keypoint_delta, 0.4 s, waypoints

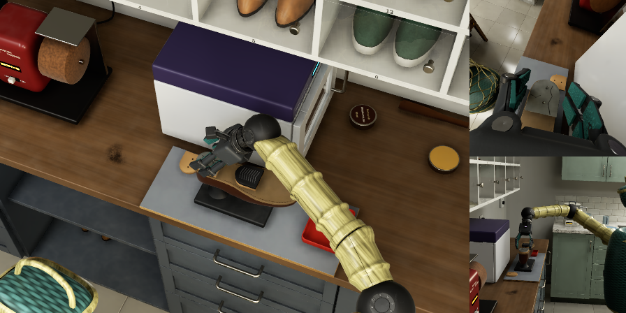R -105 1610 1102, -58 77 26, 40 0 92, 71. Camera 1783, -2 83 56, 100 2 0

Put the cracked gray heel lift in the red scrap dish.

R500500500506500516493500485
